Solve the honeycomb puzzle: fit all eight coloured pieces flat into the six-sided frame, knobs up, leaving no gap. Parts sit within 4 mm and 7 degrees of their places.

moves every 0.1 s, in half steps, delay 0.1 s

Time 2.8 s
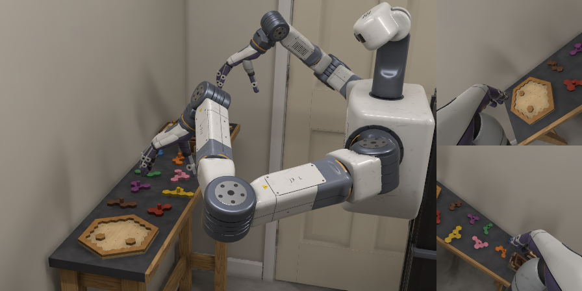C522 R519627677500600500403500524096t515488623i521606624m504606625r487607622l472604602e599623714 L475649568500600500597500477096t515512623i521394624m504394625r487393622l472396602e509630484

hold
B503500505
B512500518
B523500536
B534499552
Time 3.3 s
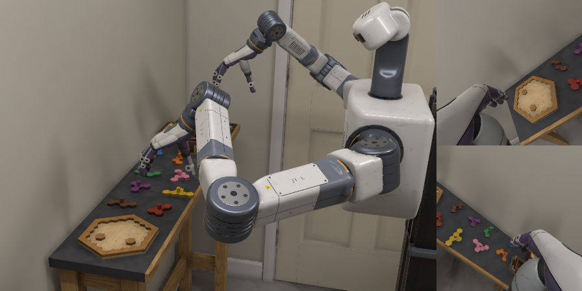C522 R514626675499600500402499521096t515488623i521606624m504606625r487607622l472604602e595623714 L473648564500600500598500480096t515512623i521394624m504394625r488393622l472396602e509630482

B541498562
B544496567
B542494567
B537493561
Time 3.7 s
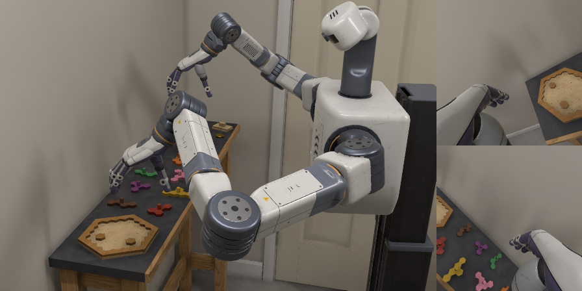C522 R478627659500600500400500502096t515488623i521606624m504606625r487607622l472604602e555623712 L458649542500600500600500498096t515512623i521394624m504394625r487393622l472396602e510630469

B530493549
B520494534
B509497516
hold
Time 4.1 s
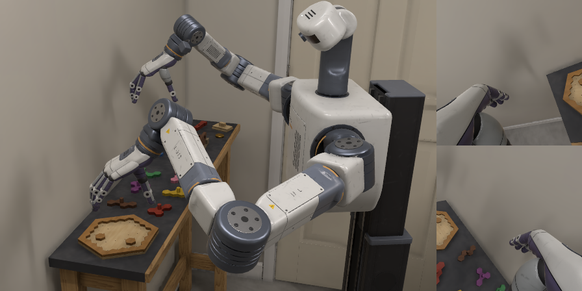C522 R456627645501600500401501489096t515488623i521606624m504606625r487607622l472604602e521623707 L452649527500600500599500511096t515512623i521394624m504394625r487393622l472396602e513630460

hold
hold
hold
hold
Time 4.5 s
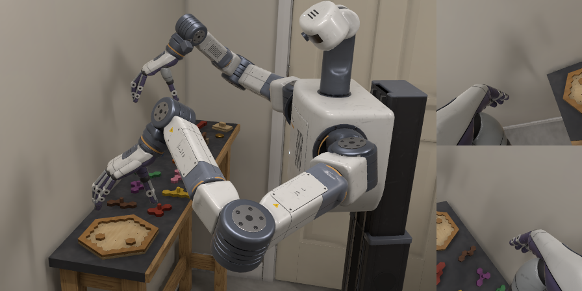C522 R458627645500600500401500489096t515488623i521606624m504606625r487607622l472604602e521623707 L454648527500600500599500511096t515512623i521394624m504394625r487393622l472396602e514630460

hold
hold
hold
hold
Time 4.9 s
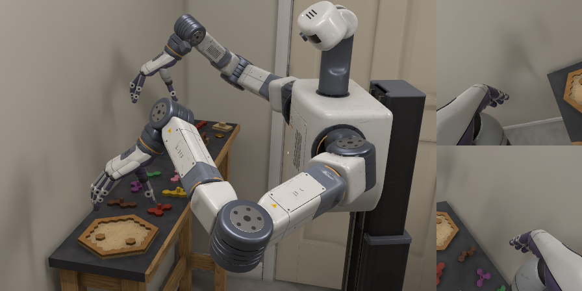C522 R457627645500600500401500489096t515488623i521606624m504606625r487607622l472604602e521623707 L453649527500600500599500511096t515512623i521394624m504394625r487393622l472396602e514630460

hold
hold
Ri501500500r500495501
Rm501500500r500472499l501485506
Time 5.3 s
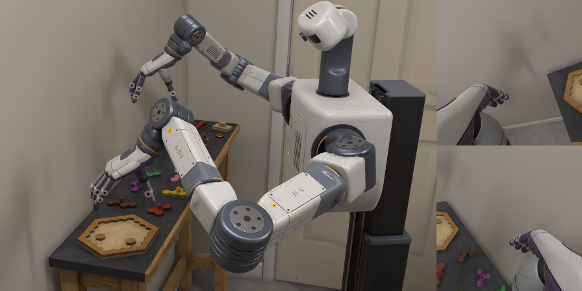C522 R457627645500600500401500489096t515488623i521606624m504606625r487607622l472604602e521623707 L453649527500600500599500511096t515512623i521394624m504394625r487393622l472396602e514630460

Ri502500500m502500500r501440477l505454502
Rr502442452l507437477
Rr505468448l506454454
Rr502494469l504483458
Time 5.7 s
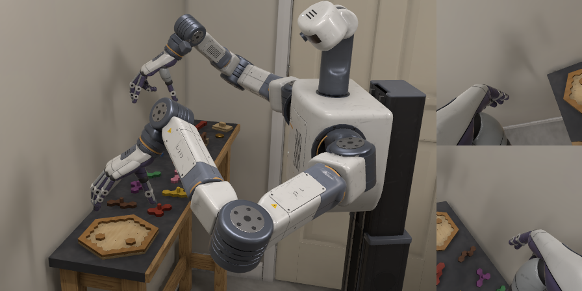C522 R457627645500600500401500489096t515488623i523605624m506606625r490541587l477545593e521623707 L453649527500600500599500511096t515512623i521394624m504394625r487393622l472396602e514630460

Rr500500490l501499481
Rr500500498l500502495
R500502503t500509501i500488501m500491500r500500498l501501497 L502500497
R502506511t500512501i500485501m500488500 L510500490
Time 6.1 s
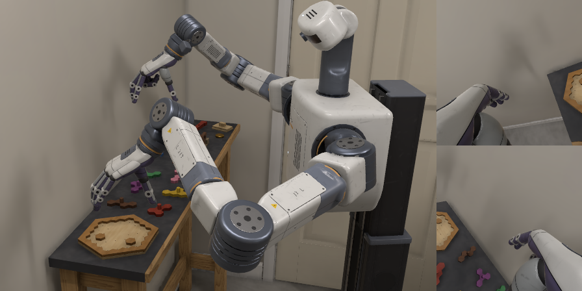C522 R457627645500600500401500489096t515488623i523605624m506606625r490540567l478539562e521623707 L453649527500600500599500511096t515512623i521394624m504394625r488393622l472396602e514630460

R505514524t500514501i501487500m500488500r500500499 L524500481
R510526540t500512500i501489500m500488500 L542500464
R514536555t500513500i500488500m500488500 L557500450
R516544566t500512500i500488500m500488500 L568498441
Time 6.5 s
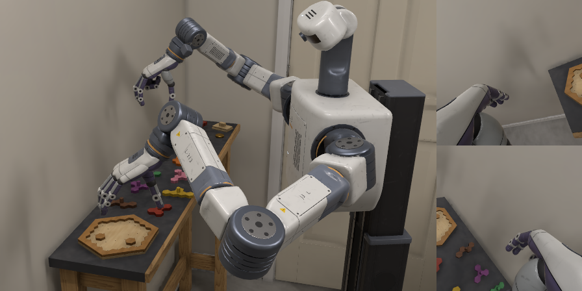C522 R458631652500600500401500489068t515505624i524586625m506589625r490540566l479539560e526623710 L459649522500600500599500511096t515512623i521394624m504394625r488393622l472396602e518630456

R515552571t500512500i500488500m500488500 L574498437
R515560571t500510500i500488500m500488500 L573500435
R515566571t500509500i500489500m501488500 L573500435
R517572572t500509500i500494500m501490500 L573500435
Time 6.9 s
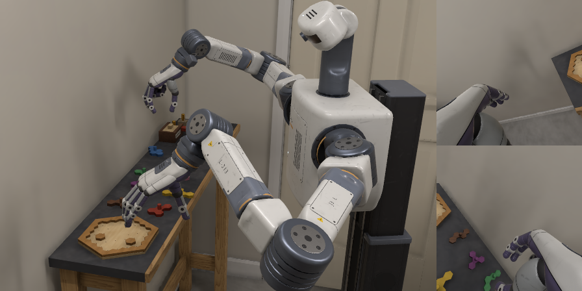C522 R461642666500600500401500489038t515519624i524570626m506574625r490540566l479539560e546621716 L475649509500600500599500511096t515512623i521394624m504394625r487393622l472396602e535630444

R515574573t500508500i500497500m500495500 L571500438
R515578573t500504500m500497500 L566500441
R514582572i500498500e557480497 L556500452
R514582572t501507498i499495499m500495498r500500499l500500499e541484495 L538500466
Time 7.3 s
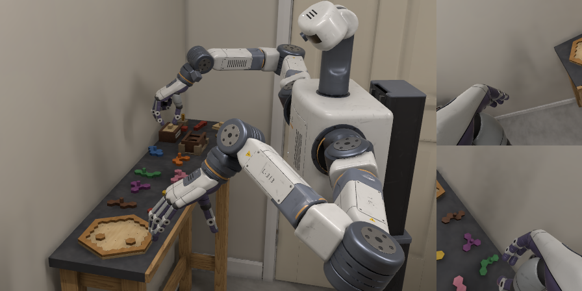C522 R464658681500600500401500489024t515527625i524566626m506566625r490540566l479539560e563614717 L489649496500600500599500511096t515512623i521394624m504394625r487393622l472396602e560626436

R514580572t500501500i500499500m500499500r500500501l500499500e531488495 L521500481
R514580572i500501500
R514576572r500500501l500500501
R514572572 L498500499
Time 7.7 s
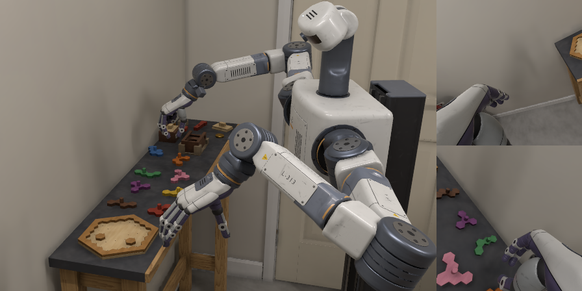C522 R467675697500600500401500489021t515529624i524564625m507565625r490540566l479539560e570612716 L493649493500600500599500511096t515512623i521394624m504394625r487393622l472396602e572623435

R513566569i500501500
R514560565
R512552554
R507544538
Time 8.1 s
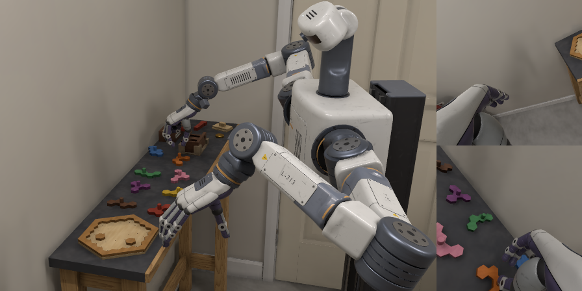C522 R470689711500600500401500489022t515528625i524565625m507565625r490540567l479539560e570612716 L493649493500600500599500511096t515512623i521394624m504394625r487393622l472396602e572623435

R503534522
R503522510
R502514501
hold
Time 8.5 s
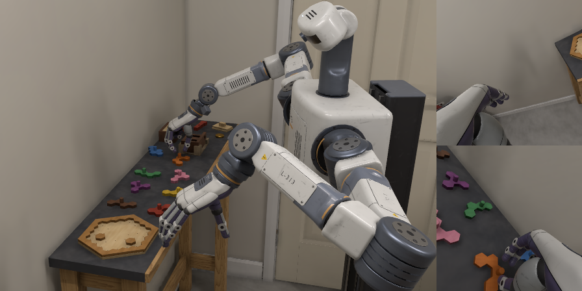C522 R470695715500600500401500489022t515528625i524565625m507565625r490540567l479539560e569613716 L493649493500600500599500511096t515512623i521394624m504394625r488393622l472396602e572623435

hold
hold
R502512501t500506500i500495500m500495500
R502524501
R500524500i500495500m500494500
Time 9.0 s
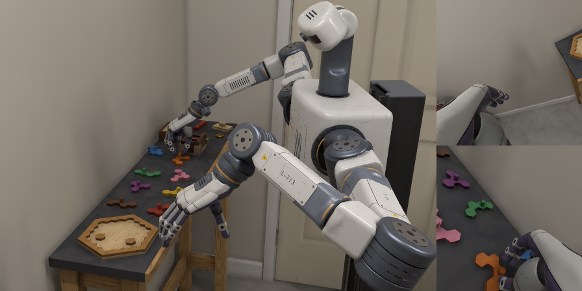C522 R471696715500600500401500489020t515529625i524564625m507564626r490540567l479539560e568613716 L493649493500600500599500511096t515512623i521394624m504394625r487393622l472396602e572623435

R500514500t500505500i500495500m500494500
Rt500505500i500495500m500494500
Rt500505500i500495500m500494500
R500500500t500500499i500494500m500499499
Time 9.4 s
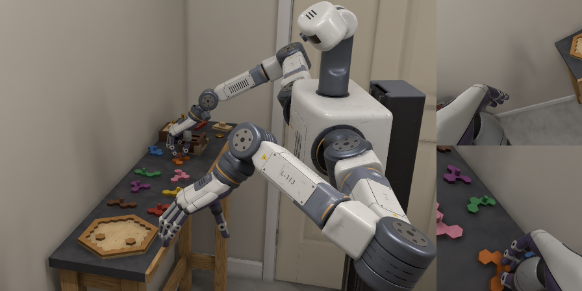C522 R471700715500600500401500489008t515535625i524558626m507557626r490540567l479539560e567614717 L493649493500600500599500511096t515512623i521394624m504394625r487393622l472396602e572623435

Rt500500499i500494500
Rt500507498i499498499m499496498r500500499l500500499
R500496500t500509498i499500499m499495499r500500497l500500497
R500472500
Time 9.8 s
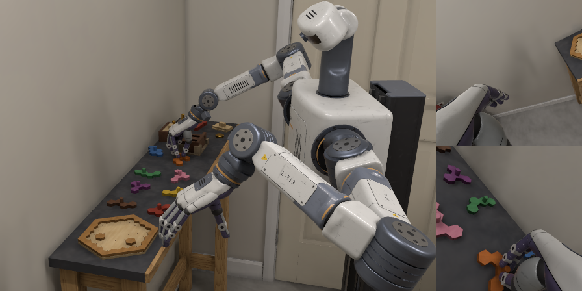C522 R471700715500600500401500489005t515534625i524553626m507556625r490540566l479539560e567614717 L493649493500600500599500511096t515512623i521394624m504394625r487393622l472396602e572623435

R500448497r500500497l501500497
R496442485500504500500t500506499i499497499r500500497l501501498
R489452467498506499500r500501498l500501498
R478472442498512496500e489502502
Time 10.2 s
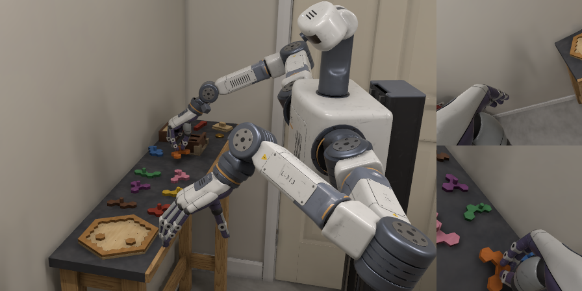C522 R470691714500600500400500490004t515537625i524555626m506556627r490540562l479539556e570612716 L493649493500600500599500511096t515512623i521394624m504394625r487393622l472396602e572623435

R467490416496516495500e474514505
R461500402495518496500e458522506
R460500393497520498500e444530506
R461500392498522496500r499500499
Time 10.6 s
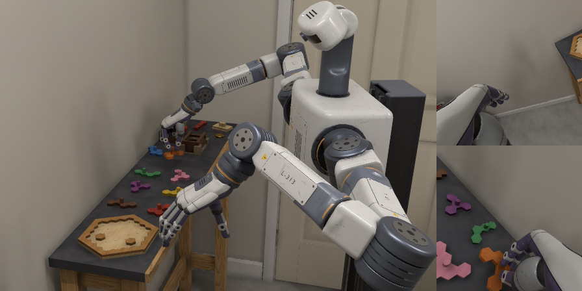C522 R465688698502600498400502500004t515537625i523555626m506556626r490541561l478540555e565614717 L493649493500600500599500511096t515512623i521394624m504394625r487393622l472396602e572623435

R459498390496522495500t499507498
R461502392496522495500l500500499
R458500389496522495500r500501499
R459500390496522495500
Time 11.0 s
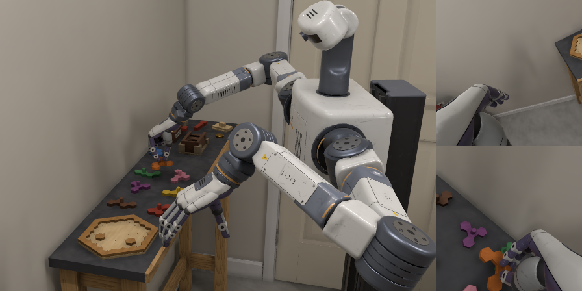C522 R457688675505600495401506516004t515537625i523555626m506556627r490541561l478540555e549622716 L493649493500600500599500511096t515512623i521394624m504394625r487393622l472396602e572622435

R460500389498522493500
R459500390499522494500
R459500390499522494500
R461502392498522493500e390536434
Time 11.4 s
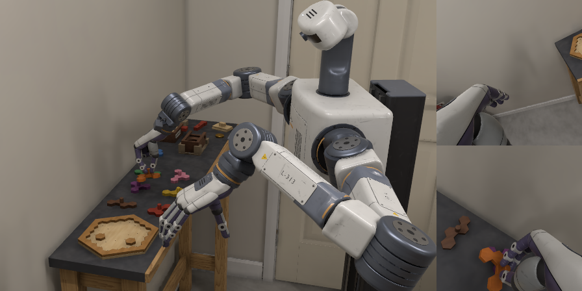C522 R449688652508599492405510531004t515537625i523555626m506556627r490542560l478540554e526633709 L493649493500600500599500511096t515512623i521394624m504394625r487393622l472396602e572622435

R461500392498520493500
R461500392499520494500
R460500389499520494500
R459500390499522494500
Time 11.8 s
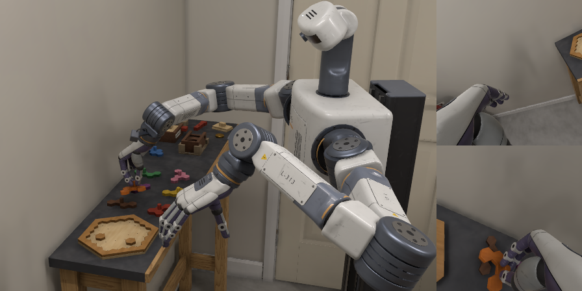C522 R441688629511599489412515545004t515537625i523555626m506556627r490542560l478540554e504641693 L493649493500600500599500511096t515512623i521394624m504394625r487393622l472396602e571623435

R461502392499522494500e422512393
R463504398499520494500e436508395
R468506409499516494500e450504403
R476506435500512497500
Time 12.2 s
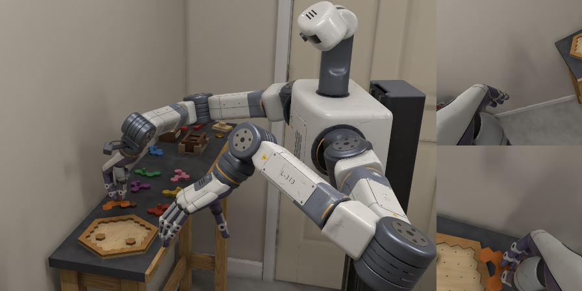C522 R433688606514598487421519558004t515537625i523555626m506556627r490542560l478540554e488644670 L493649493500600500599500511096t515512623i521394624m504394625r487393622l472396602e571623435

R485506459500508497500
R493504482t499506498r500500501l501500501
hold
hold
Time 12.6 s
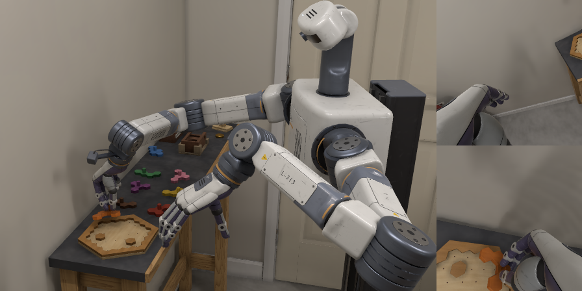C522 R430689596516598486425521563004t515537625i523555626m506556627r490542560l478540554e483645659 L493649493500600500599500511096t515512623i521394624m504394625r488393622l472396602e572622435

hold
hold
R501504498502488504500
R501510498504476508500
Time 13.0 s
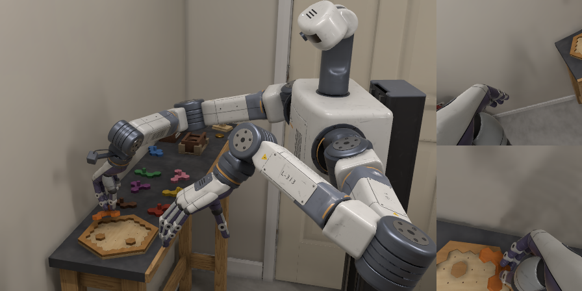C522 R430689596515598486424521562004t515537625i523555626m506556627r490542561l479540555e483645659 L493649493500600500599500511096t515512623i521394624m504394625r487393622l472396602e572622435

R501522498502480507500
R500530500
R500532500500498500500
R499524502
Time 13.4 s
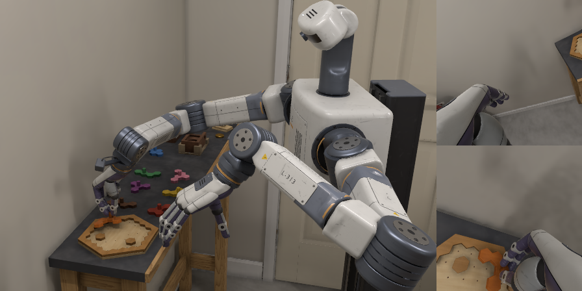C522 R430694596513599489417517553000t514539624i523554625m506554626r490542561l479540555e485646661 L493649493500600500599500511096t515512623i521394624m504394625r487393622l472396602e572622435

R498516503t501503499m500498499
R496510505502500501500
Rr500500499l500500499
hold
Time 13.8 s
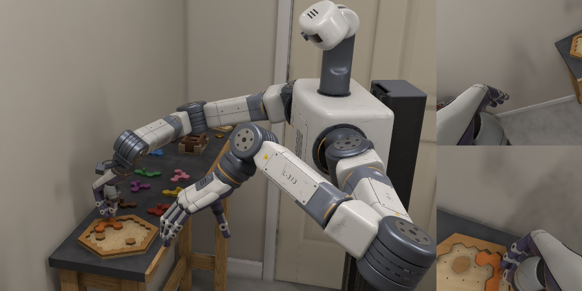C522 R430696596512599490417516553000t514540624i523553625m506551625r490542561l479540555e485647661 L494649493500600500599500511096t515512623i521394624m504394625r487393622l472396602e572622435

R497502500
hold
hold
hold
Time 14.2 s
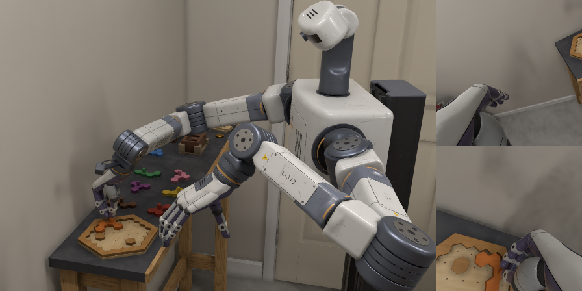C522 R429695596513599490417516553000t514540624i523553625m506551625r490542560l478540554e485647661 L493649493500600500599500511096t515512623i521394624m504394625r487393622l472396602e572622435

hold
R500500500
R500496500502500504500t501502500i501502500m500501500l500500501
R501494498505500506500t501495500i501507500m501507500r500500502l500500502
R502492497507502508500t501489501i501511501m501512501
R505494494508502509500t500488501i500510501m500512501l500500502
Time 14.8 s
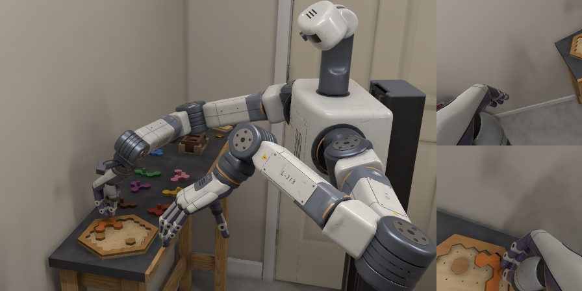C522 R429695596510599491416513553000t515540624i523555625m506553625r490542561l478540555e485647661 L493649493500600500599500511096t515512623i521394624m504394625r487393622l472396602e572622435

R506498495507502510500r500500502
R506500495507502510500l500500502
R505500496508502509500r500500502
R504500498505500506500r500500502
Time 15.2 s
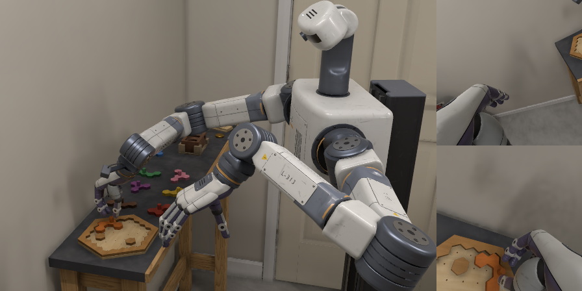C522 R430694596503600497417505555021t515529625i524565626m506565626r490541563l478540557e484647660 L493649493500600500599500511096t515512623i521394624m504394625r487393622l472396602e572622435

R503500500503500502500l501500501
R500502500502500501500r500499501
Rr500499501
R500500500l500499501
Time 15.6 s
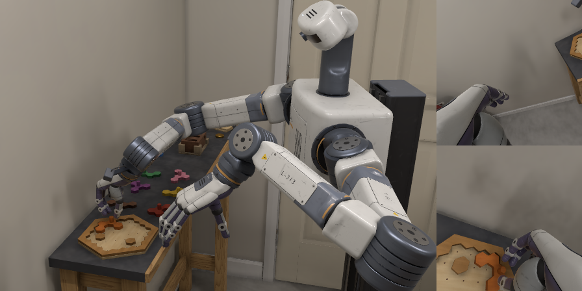C522 R431694595500600500417500555022t515528625i524565626m506565626r490541565l479540559e484647659 L493649493500600500599500511096t515512623i521394624m504394625r487393622l472396602e572622435

hold
R500502500t500506500i500493500m500494500
R500512500
R502524501t500506500i500493500m500494500
R502522501t500506499i500493499m500494499
